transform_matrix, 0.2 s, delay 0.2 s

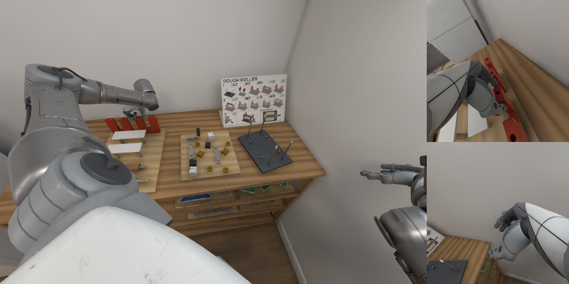R 587 -186 308, 50 50 -70, 70 -71 -1, 50, tips 13 18 134, 25 84 135, 6 84 136, -11 84 132. L 439 818 128, 13 12 -98, 66 -75 0, 24, tips 14 -22 134, 16 -78 136, 7 -47 79, -11 -44 71. Base. Head 36 47. Camera 119 49 690, 55 40 -73, 59 -81 0
right matrix: 0.503 0.704 0.501 0.587 0.491 -0.710 0.504 -0.186 0.711 -0.008 -0.703 0.308; gripper: 0.050; thumb: 0.013 0.018 0.134; index: 0.025 0.084 0.135; middle: 0.006 0.084 0.136; ring: -0.011 0.084 0.132
left matrix: 0.736 0.664 0.133 0.439 0.654 -0.747 0.119 0.818 0.178 -0.001 -0.984 0.128; gripper: 0.024; thumb: 0.014 -0.022 0.134; index: 0.016 -0.078 0.136; middle: 0.007 -0.047 0.079; ring: -0.011 -0.044 0.071
base: 0.000 0.000 0.000
head: 0.630 0.819

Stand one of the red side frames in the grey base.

right matrix: 0.503 0.704 0.501 0.587 0.491 -0.710 0.504 -0.185 0.711 -0.007 -0.703 0.308; index: 0.025 0.083 0.136
left matrix: 0.736 0.664 0.133 0.439 0.653 -0.747 0.119 0.818 0.179 -0.001 -0.984 0.131; gripper: 0.009; thumb: 0.017 -0.053 0.125; index: 0.020 -0.046 0.125; middle: 0.007 -0.047 0.074; ring: -0.011 -0.044 0.065
head: 0.628 0.819
